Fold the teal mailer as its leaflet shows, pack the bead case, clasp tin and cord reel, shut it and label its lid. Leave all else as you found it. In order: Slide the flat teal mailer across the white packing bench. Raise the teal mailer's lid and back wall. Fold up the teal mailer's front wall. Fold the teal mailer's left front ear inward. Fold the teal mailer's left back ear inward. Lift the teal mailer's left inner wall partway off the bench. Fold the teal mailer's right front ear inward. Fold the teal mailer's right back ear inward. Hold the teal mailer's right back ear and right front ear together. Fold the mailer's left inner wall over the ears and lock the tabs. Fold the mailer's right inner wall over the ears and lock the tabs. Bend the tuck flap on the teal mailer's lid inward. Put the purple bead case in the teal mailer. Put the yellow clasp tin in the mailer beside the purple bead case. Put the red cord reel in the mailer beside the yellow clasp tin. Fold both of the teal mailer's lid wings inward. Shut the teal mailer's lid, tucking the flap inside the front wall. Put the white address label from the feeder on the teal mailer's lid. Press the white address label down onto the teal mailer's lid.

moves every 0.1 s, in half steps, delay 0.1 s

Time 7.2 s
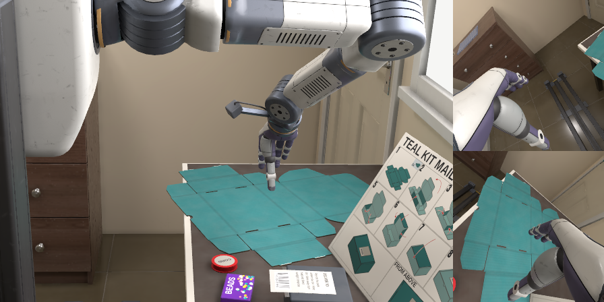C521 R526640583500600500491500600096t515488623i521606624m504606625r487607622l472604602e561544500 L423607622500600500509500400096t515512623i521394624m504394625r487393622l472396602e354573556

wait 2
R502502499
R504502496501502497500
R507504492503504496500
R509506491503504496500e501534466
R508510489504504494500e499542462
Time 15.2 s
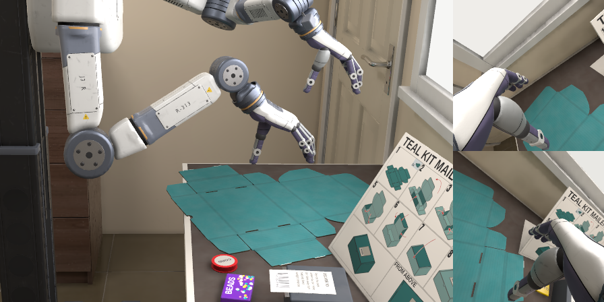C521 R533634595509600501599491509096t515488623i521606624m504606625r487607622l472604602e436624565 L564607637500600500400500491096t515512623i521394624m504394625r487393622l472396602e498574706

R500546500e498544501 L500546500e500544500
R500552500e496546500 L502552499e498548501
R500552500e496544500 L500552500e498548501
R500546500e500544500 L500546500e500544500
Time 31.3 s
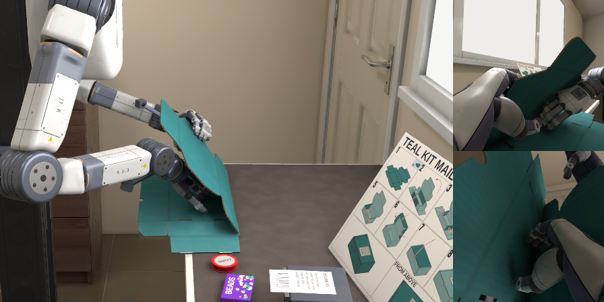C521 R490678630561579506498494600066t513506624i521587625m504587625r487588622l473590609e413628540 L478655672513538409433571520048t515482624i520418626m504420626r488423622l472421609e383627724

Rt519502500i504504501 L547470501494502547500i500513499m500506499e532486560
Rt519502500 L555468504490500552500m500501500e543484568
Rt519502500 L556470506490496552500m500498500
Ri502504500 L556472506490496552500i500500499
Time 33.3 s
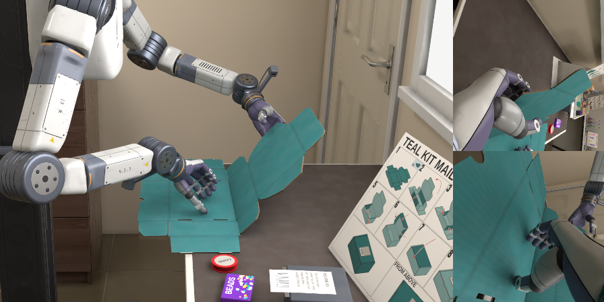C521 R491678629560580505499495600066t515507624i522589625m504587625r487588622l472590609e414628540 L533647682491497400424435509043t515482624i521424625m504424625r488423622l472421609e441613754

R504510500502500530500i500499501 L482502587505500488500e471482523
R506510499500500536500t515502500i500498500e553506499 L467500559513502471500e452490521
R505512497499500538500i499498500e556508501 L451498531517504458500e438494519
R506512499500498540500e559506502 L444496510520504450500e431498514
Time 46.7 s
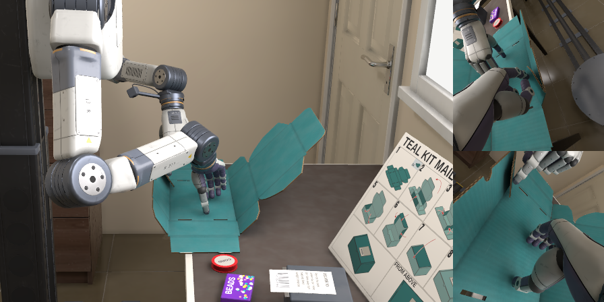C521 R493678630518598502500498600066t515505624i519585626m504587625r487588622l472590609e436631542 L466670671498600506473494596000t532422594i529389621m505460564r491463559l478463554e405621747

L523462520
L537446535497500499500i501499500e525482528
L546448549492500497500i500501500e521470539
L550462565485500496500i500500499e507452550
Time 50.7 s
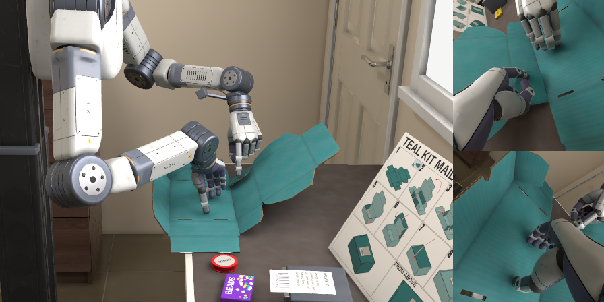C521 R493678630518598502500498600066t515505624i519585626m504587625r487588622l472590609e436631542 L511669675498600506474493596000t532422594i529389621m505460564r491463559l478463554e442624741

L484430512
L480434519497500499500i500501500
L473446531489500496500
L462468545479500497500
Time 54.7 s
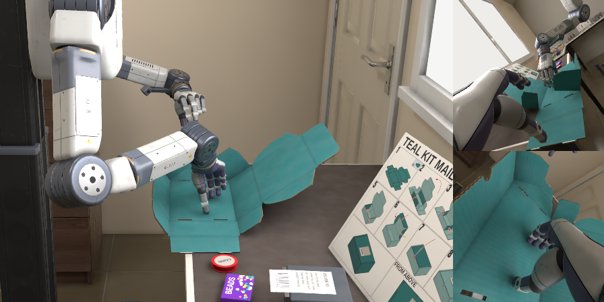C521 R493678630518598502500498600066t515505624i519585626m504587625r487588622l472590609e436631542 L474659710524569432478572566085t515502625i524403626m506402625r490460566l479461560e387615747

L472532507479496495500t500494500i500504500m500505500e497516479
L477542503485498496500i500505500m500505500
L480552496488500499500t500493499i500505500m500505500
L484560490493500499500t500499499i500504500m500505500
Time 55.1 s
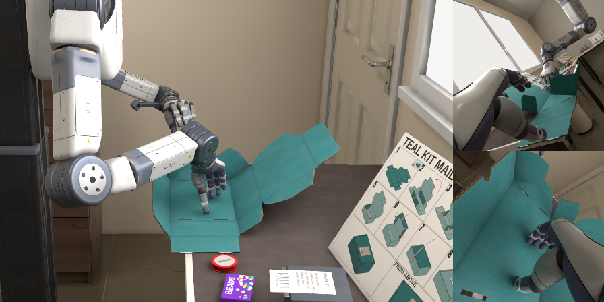C521 R493678630518598502500498600066t515505624i519586626m504587625r487588622l472590609e436631542 L469664711528559425480581556076t515498625i524407626m506407625r490460567l479461560e387617744

L492560479t500498500i500505500m500505500
L505554464497500499500t500497500i500505500m500505500
L514534455t500496500i500504500m500504500
L520508455501504502500
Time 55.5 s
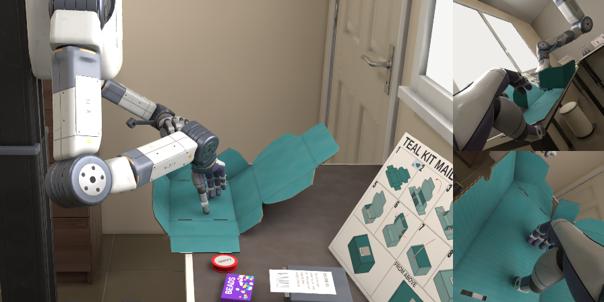C521 R493678630518598502500498600066t515505624i519585626m504587625r487588622l472590609e436631542 L467676707529556422481583552066t515495625i524413625m506413625r490460567l479461560e390623738

L520478463503508501500t500497500i500502500m500502500r500500499l500500499
L514452475504510500500t500492500i500505500m500505499r500500497l500500498e492484520
L512436479504514500500t500499500i500501500m500501500r500500499l500500499
L514432473504514503500i500499500m500499500r500500501l500500501
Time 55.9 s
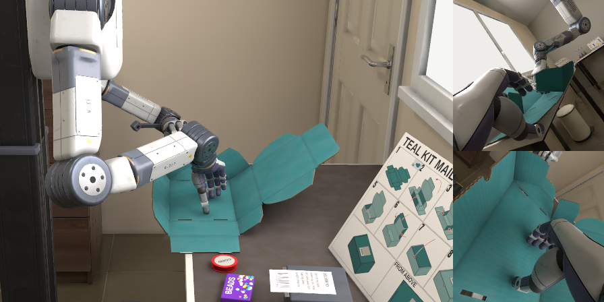C521 R493678630518598502500498600066t515505624i519585626m504587625r487588622l472590609e436631542 L470671699524557422484582555056t515489625i524418625m506418625r490460565l479461559e390623739

L520436463504514503500
L522440458503516501500
L524446453503516501500m500499500
L526450449503516501500t499498500
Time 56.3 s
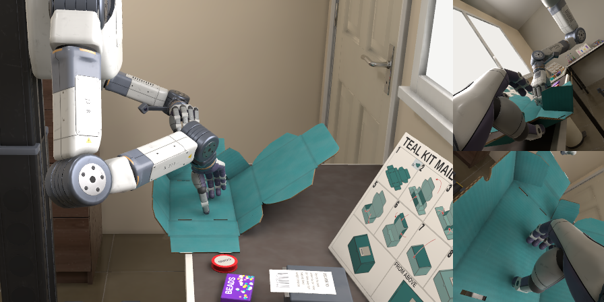C521 R493678630518598502500498600066t515505624i519585626m504587625r487588622l472590609e436631542 L472659693516559421488581558061t516493624i524416625m506416625r490460566l478461560e391621742

L525454443503514501500e532504511
L526460440503510501500t499497500
L524468435504506500500
L519476430504502500500t499496500
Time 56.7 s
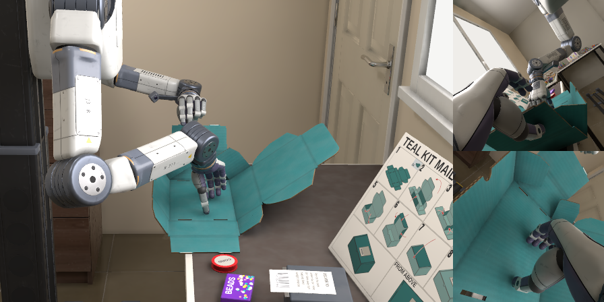C521 R493678630518598502500498600066t515505624i519585626m504587625r487588622l472590609e436631542 L476650682508561421494579561062t516493624i524416625m506416625r490460566l478461560e398622744

L514484437
L509492451503500501500
L505502487500500500500t498497499
L499508534
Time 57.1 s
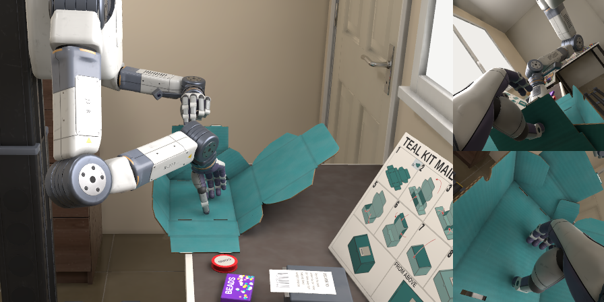C521 R493678630518598502500498600066t515505624i519586626m504587625r487588622l472590609e436631542 L479646669507564423494577563060t515491625i524416625m506416625r490460566l478461560e401625741

L485516565496498500500t500497500i500501500m500501500r500500499l501500499
L470522570496498500500t501494500i500504500m500504500r500500498l501500498
L452522552500498500500r500500497l501500497
L439516530510498502500t501493500i500505500m500505500r500500497e442458522
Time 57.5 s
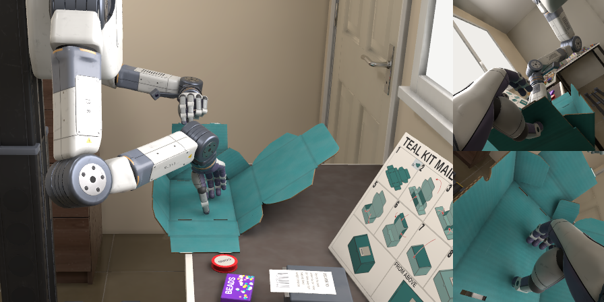C521 R493678630518598502500498600066t515505624i519585626m504587625r487588622l472590609e436631542 L476648679508562422494578562055t514488624i524417625m506417625r490460565l479461559e397622743

L430506508519498502500t501493500i500505500m500505500r500500497l500500497
L427500492526496503500t500502500i500501500m500501500r500500502l500500502
R496522493503498496500t500507500i502497500m500496500r500498500l500497500 L448494476533496504500t500503500m501500500r500500502
R490518489504500485500t500514500i502494500m500495500 L496488460543494501500i500499500m500499500
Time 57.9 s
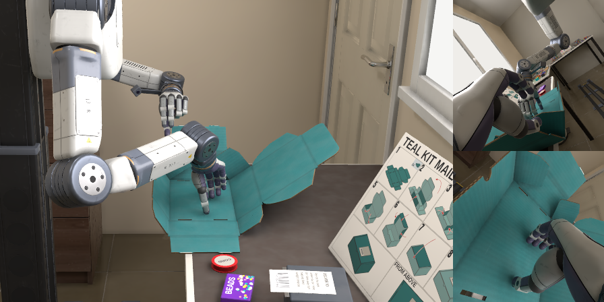C521 R493678630518598502500498600066t515505624i519585626m504587625r487588622l472590609e435631542 L460651682509573432491569572045t515482624i524422625m506422625r490460564l479461558e381610748

R487514487505500478500t501523498i501489499m500493499r500495500l500496500 L533484450549494500500t500500501i500501500m500501500r500500502
R484510486506500475500t503532496i501483499m500492499 L548482448550494498500t500499500
R483506488506500475500t505532494i500481498m500491499r500495500l500496500 L547484446550492498500t500497500i500502500r500500501
R483500488505500473500t503518496m500492499 L548486443550492498500t500492499i500504499m500504499r500499498l500500499e593562481
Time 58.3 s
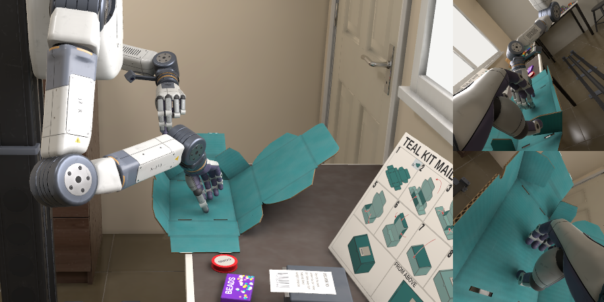C521 R491678628534594505500495600032t515530622i520577625m504578624r488583622l472585609e425628538 L465648673511591461488540591046t515484624i524423625m506423625r490460566l479461559e393610755

R485494487502500472500t499482504i501503501m500500501r500495500l500495500 L553498440547492497500t500497500i500502500m500501500r500499500l500500501e601592439
R486490489505500473500i501510502 L562516436545492496500t500491499i500505499m500505499r500500499l500500499e609602409
R486486489504500476500t499483503i501506501m500501501r500495500l500496500 L566536434535492498500t500499500i500500501m500501500r500500501l500500501e597584403
R487478487503502483500l500497500 L561552439520496499500t500494499i500503500m500503500r500500499l500500499e568556417
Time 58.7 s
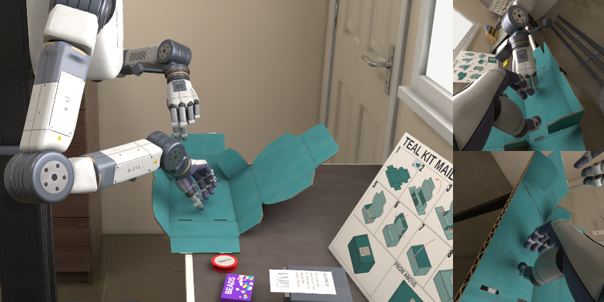C521 R489677626549587507500493600036t515524624i521574625m504575625r488578622l472580609e418626535 L475649663514598490484513598037t515478624i524426625m506425625r491460565l479461559e409625744

R489458483501500493500 L549568449t500501500i500500501m500500501r499500501l500500501
R494436478499500507500 L536578464502500499500t500503501i500501500m500501501
R500430473501498520500 L522578478r500500501
R506446468502498526500e548474456 L511570490
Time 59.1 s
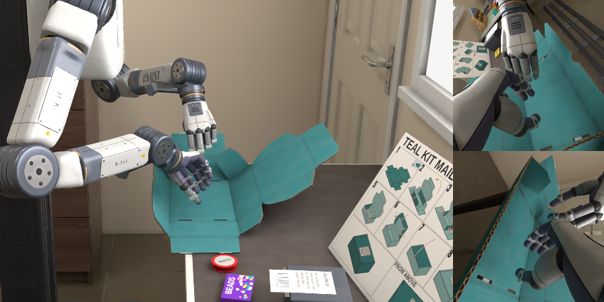C521 R487668623553584507499492600040t515519624i521574625m504574625r488575622l473577609e414621531 L485661653514599499482503598034t515476624i524427626m506427625r490460566l478461560e419633731

R500464451507498528500t500498500i500502500m500502500r500502500l500502500 L503562496
R483474433516500532500 L500556500
R466476423520500532500t500497500i500503500m500503500r500503500l500503500 L498544501t500501500i500499500m500499500
R460478433520502528500 L500528500
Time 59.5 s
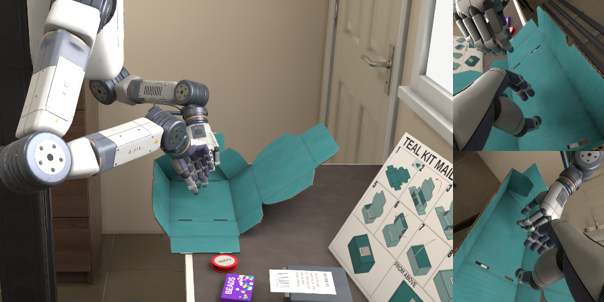C521 R485660613536593513500486599043t515518624i521576625m504576625r488576622l473578609e423610517 L487674651514599499482504598036t515479625i524428625m506428626r490460566l478461560e417634729

R459480444519502524500e525376434 L500516500
R459480449518502522500t500498500i500502500m500502500r500502500l500502500e524382450 L501512502t500502500i500499500m500499500
R463480456514502520500e519400466 L499512503i500499500
R465480466513502518500e505424479 L499514503
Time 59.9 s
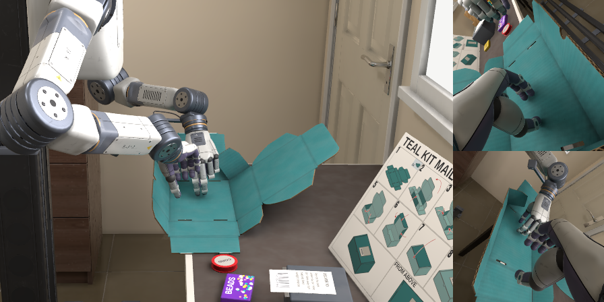C521 R476655601519595525505473596047t515516624i521578625m504578625r488578622l473581609e428584502 L487678651514599499482504598037t515479624i524427626m506426626r490460566l478461560e417634729

R466478472512500516500e491442487 L501518502
R467478474512500516500e466464494 L501520502t501503501
R468478476512500514500e435488503 L499522503
R480484481507500510500e443500506 L499524503
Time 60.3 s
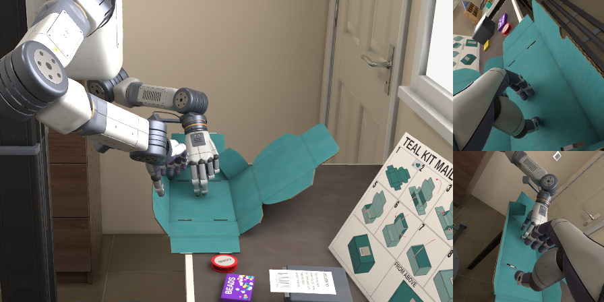C521 R468650594507594535509465593049t515515624i521579625m504579625r487579622l473582609e422571499 L487678651515599499482503598039t514480624i524426625m506426626r490460566l478461560e417634728

R491494491504500504500e469504504
Lt502503501i500499500
hold
hold
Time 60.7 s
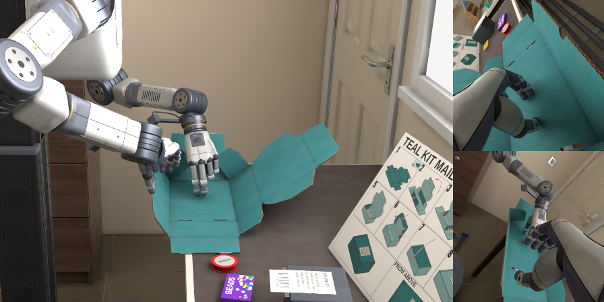C521 R465648592504593537510462592049t515515624i521579625m504579625r487579622l473582609e418571500 L487678651515599500482503598039t514480624i523426625m506426626r490460566l478461560e417634728

hold
Lt503503501
R507500501
hold
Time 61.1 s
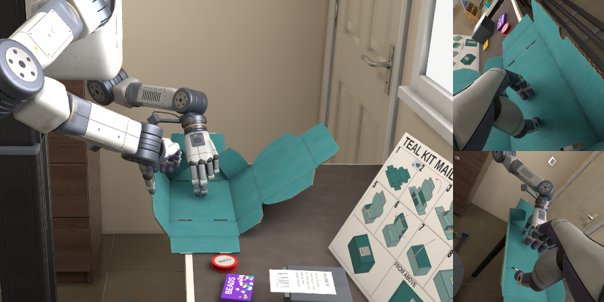C521 R465649592504593537510462592049t515515624i521579625m504579625r487579622l473582609e419571500 L487678651515599500482503598039t514480624i523426625m506426626r490460566l478461560e417634728

Li501498500
Lt503504501
hold
Lt504504501
Rt502500501i500502500
Rt523510500i500512500m500509502r500503500
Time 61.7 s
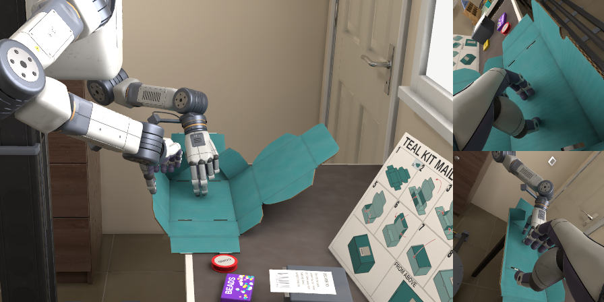C521 R466648592504593537510462592050t515515624i521579625m504579625r487579622l473582609e419571500 L487678651515599500482503598040t514480624i524426625m506426626r490460566l478461560e417635728

Rt547534490i503540491m500528502r499517500l498507499
Rt551556473i504549482m500550494r497538495l494517495 Li499499501
Rt527567458i505546474m500559477r496552483l490530485
Rt494559459i503525482m501542477r496544478l490531480
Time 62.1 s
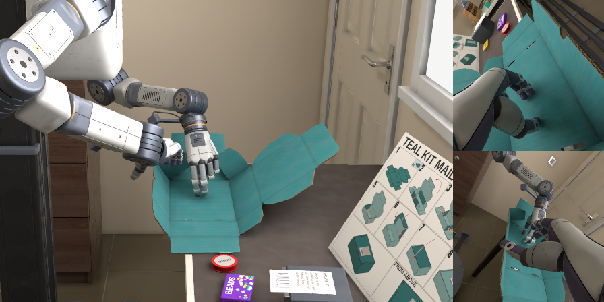C521 R466648592504593537510462592051t570556608i524624613m504620625r486608620l469594606e419571500 L487678651515599500482503598040t514481624i524426625m506426626r490460566l478461560e417635728

Rt485535474i501511490r498520487l494519485
Rt493512490i501504496m500506495l498508493 Lt505504501
Rt496499503i501496504m500486511r500494505
Rt493490513i502488511m500430520r502461517l502484511 Li500498500
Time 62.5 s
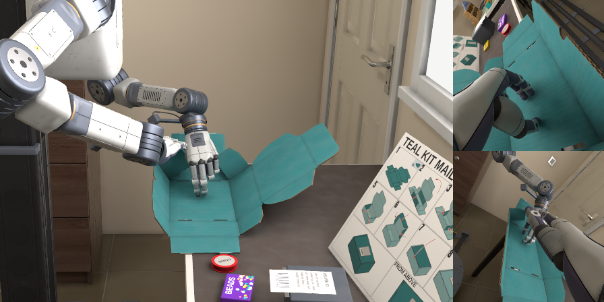C521 R466648592504593537510462592030t561601575i527642599m504651605r483638604l461620589e419571500 L487678651515599499482503598040t514481624i523426626m506426626r490460566l478461560e417634728

Rt484484517i502475519m501395487r506413501l508445514
Rt477482513m501415449r507409456l516421485
Rt480487506i501486508m501461442r504444439l514439457 Lt505504502
Rt488494501i500490505r502487456l511476455
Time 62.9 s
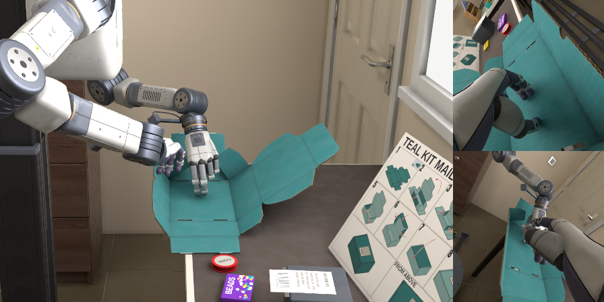C521 R466648592504593537510462592000t539584593i529618617m505542583r489540587l471546591e419571500 L487678651515599500482503598040t515481624i524425626m506426626r490460566l478461560e417634728

Rt496497501l503498476 Li500499500
Rt500498501m500500497r500501496 Lt505504501i500501500
R499514494496500502500l500500497e494504501
R490546476487500502500e485514505
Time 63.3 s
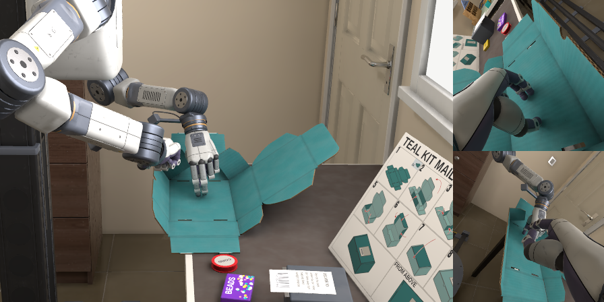C521 R465649592504593537510463592000t533579594i529610621m505540564r490538559l478537555e418572500 L487678651515599500482503598040t515480625i523425626m506426626r490460566l478461560e417634728

R481574458481498503500t499499500
R476586452479498503500t500499500
R478588455479496503500
R484588468481498503500
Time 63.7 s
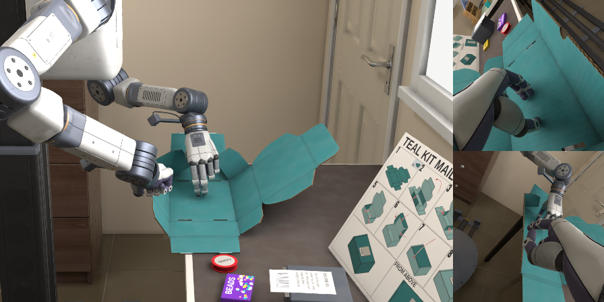C521 R461663584502597526510474596000t533578594i529610621m505540564r490538559l478537554e417574500 L487678651515599500482503598040t515481625i523425626m506426626r490460566l478461560e417634728

R496578482485498501500
R510552497
R525522501496500502500
R539494494 Lt505504500
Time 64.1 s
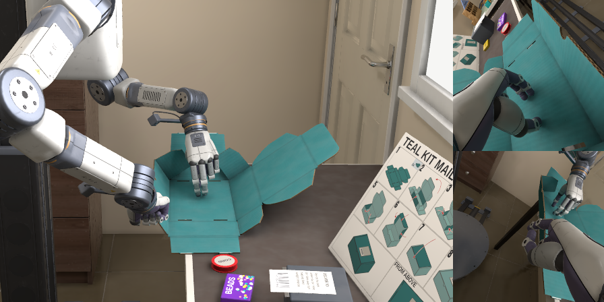C521 R462677580501598518509482598000t533578594i529610621m505540564r490538559l478537554e418584503 L487678651515599500482503598040t515481625i523425626m506426626r490460566l478461560e417634728

R549478487
R556474492
R558478505
R558484518
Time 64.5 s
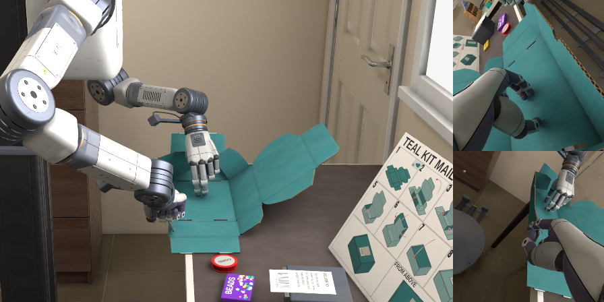C521 R470673579501599517509483598000t533578594i529610621m505540564r490538559l478537554e421583502 L487678651515599500482503598040t515481624i523426626m506426626r490460566l478461560e417634728

R554488529498500501500i499500500 Li500500499
R548488539496500500500
R537484549491500500500
R521482556487500502500i499501499 Lt504504502i500500501
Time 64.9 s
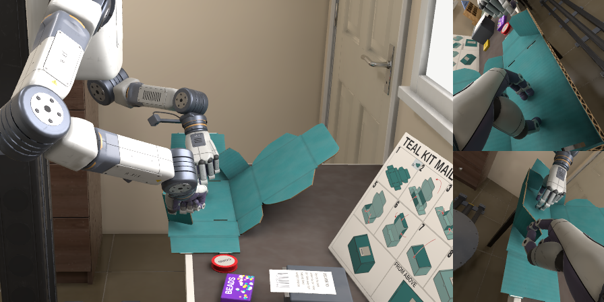C521 R480670585501599515509485599000t533578594i529609622m505540564r490538559l478537554e426590505 L487678651515599500482503598040t515481624i523426625m506426626r490460566l478461560e417634728

R505482560487500502500 Li500500501
R490486561487502502500i499503499 Li500499501
R479492557487502502500i499503499 L498524505t501497500i500501500m500502499r500500499l500500499
R471500554487500502500 Lt500496499i500502499r500500497l501500497
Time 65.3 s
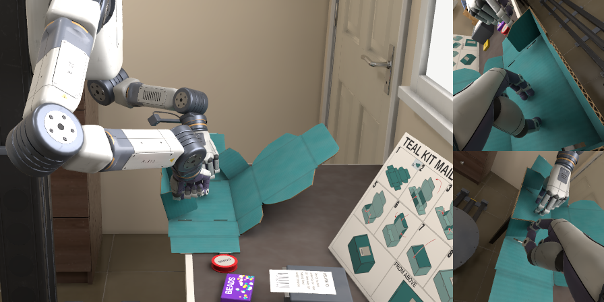C521 R480667598500600504509496599000t533578594i528609622m505540564r490538559l478537554e431601510 L487678651515599500482503598039t515480624i523426626m506426625r490460566l478461560e417634728

R467510550487500502500i501503499 Lt500497500i500501500
R459518543485500501500 Lt500498500m500499500r500500497
R461518530485500501500 Lm500499500l500499499
R478510515 Lt501499500
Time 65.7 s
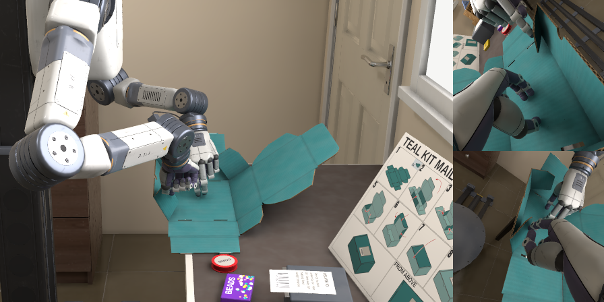C521 R472669605499600496509504600000t533578594i528611621m505540564r490538559l478537554e429609515 L487678651515599499482503598038t514480624i523426625m506427625r490460563l479461557e417634728

R496504504496500502500i501500500
Lr500500501
Ri501499500 Ll500500501
Ri501499500 Lt501497501m500501500
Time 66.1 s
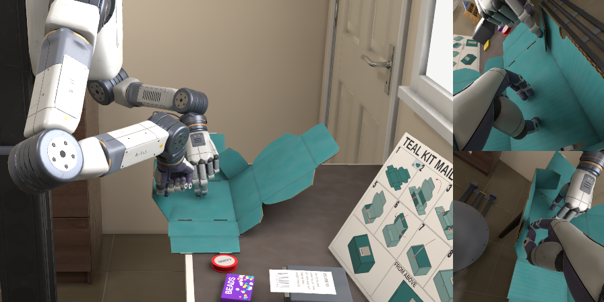C521 R471670606499600493509507599000t533578594i529611621m505540564r490538559l478537554e428611518 L487678651515599499482504598039t514480623i523426625m506427625r490460563l479460556e417634728

Lr500499499l500500499
Ri501499501
R502502499 Lt501498500
Ri500498501 Lt501499500m500499500
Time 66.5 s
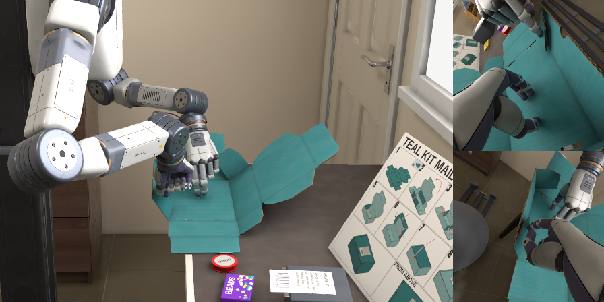C521 R471670606499600493509507599000t533578594i529611621m505540564r490538559l478537554e428611518 L487678651515599499482503598038t514480624i523426626m506428625r490459562l478460556e417634728

Ri500499500 Ll500500501
R502502499 Lt501500501r500500501
Ri500499500
R502500499 Lt501499501
R514480493
R531456482
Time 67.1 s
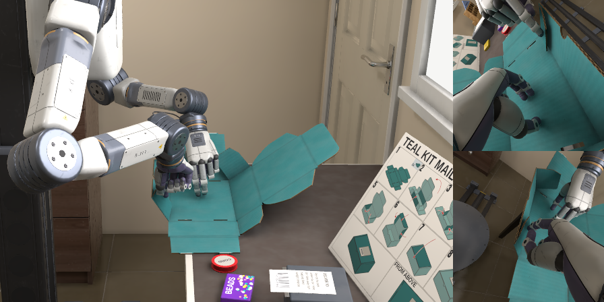C521 R470670606499600493509507599000t533578594i529609621m505540564r490538559l478537554e428610517 L487678651515599499482503598039t514480624i523426626m506427625r490459563l478460557e417634728

R548446467504500500500 Lt501500500r500501501l501501501
R557452457511500499500i500501500
R564466440520500499500e514428455
R571478427526500498500e506422457 Lt501499501
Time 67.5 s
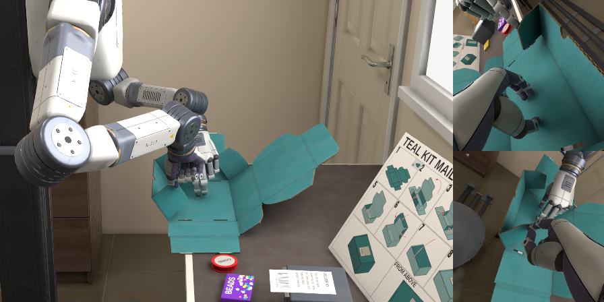C521 R478661600499600496509504600000t533578594i529609621m505540564r490538559l478537554e433603512 L487678651515599499482503598039t514480624i523426625m506427625r491460564l479461558e417634728

R579486416530500497500e501432466 Lt501497500m500501500
R582490417530500497500e498466483 Lr499499499l500499499
R585500424530500497500e499508503 Lr499499498
R589510432526500498500
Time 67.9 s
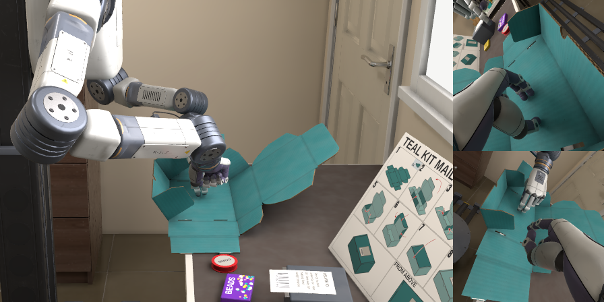C521 R494657585501599515509485598000t533578594i529610621m505540564r490538559l478537554e434591505 L487678651515599499482504598039t514480624i523426625m506427625r490460564l479461558e417634728

R594526442521500498500 Lt501498501l500500499
R598540454517500498500 Lm500499500
R595554467515500499500
R590564480511500499500 Lt501499500r500500501
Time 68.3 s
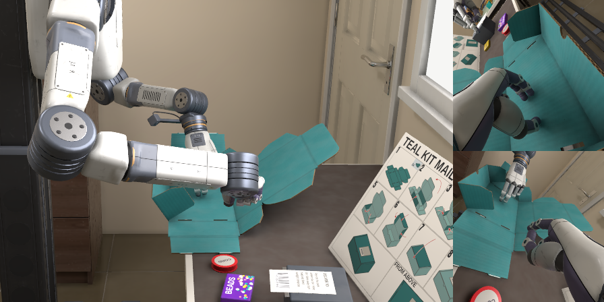C521 R512661573503595532508468594000t533578594i529610621m505540564r490538559l478537554e438602511 L487678651515599499482504598038t514480624i523426626m506427625r490459562l478460556e417634728

R575572503506500499500 Ll501500501
R562580525 Lt501500501
R542580544 Lt501498501r500500501
R527572556498502501500 Lt501497500m500501500
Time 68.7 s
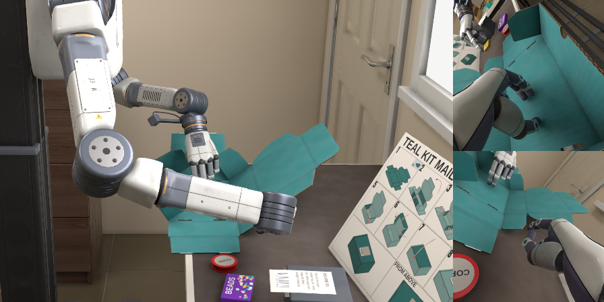C521 R528674574503593538508462592000t533578594i529610621m505540564r490538559l478537554e452615525 L487678651515599499482504598039t514480624i523426625m506427625r490459563l479460557e417634728

R509552554 Lt501498500r500500499
R492526546 Ll500500499
R476494523 Lt501499501m500499501
R467472501e464484464
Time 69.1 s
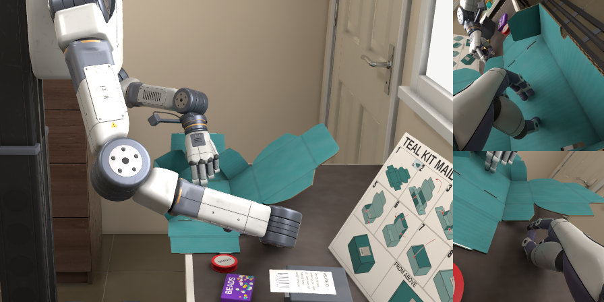C521 R530685584503593537509463592000t533578594i529610621m505540564r490538559l478537554e456621533 L487678651515599499482504598038t514480624i523426626m506428625r490459563l479460557e417634728

R462462492 Lm500499500r500500501l500500501
R456466497498500501500 Li500501500
R454468507496500500500
R453470514494498501500 Lt501500500r500500501
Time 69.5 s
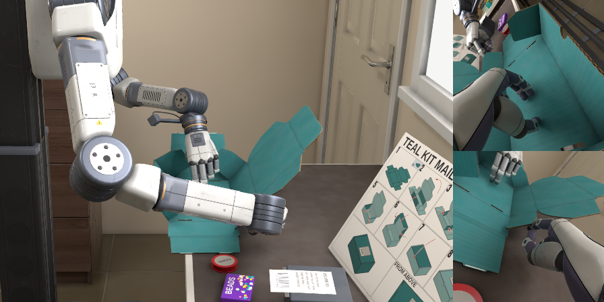C521 R521678584503593536509464593000t533578594i528610622m505540564r490538559l478537554e446616524 L487678651515599499482503598039t514480624i523426626m506426625r490459563l478460557e417634728

R459468525487498502500 Ll501501501
R466468535481500503500 Li501500500
R478468546478500504500i501501499 Lt501499501i501500500
R490472556478500504500 Lt501497501i500501500m500501500l500500499
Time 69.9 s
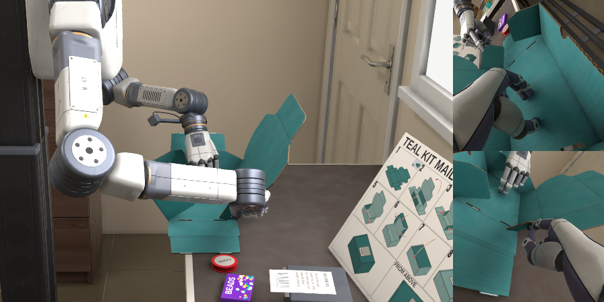C521 R513672588503596528509472596000t533578594i528609622m505540564r490538559l478537554e442611519 L487678651515599499482504598039t514481623i523426625m506426625r490459564l479461558e417634728

R505480560477500503500 Lt501496501i500502500r500500498l500499498
R515490562477500503500 Lt501497500
R521500561477500503500 Lt501498500i500502500r500500498
R525510559477500503500 Lt501499500i500501500
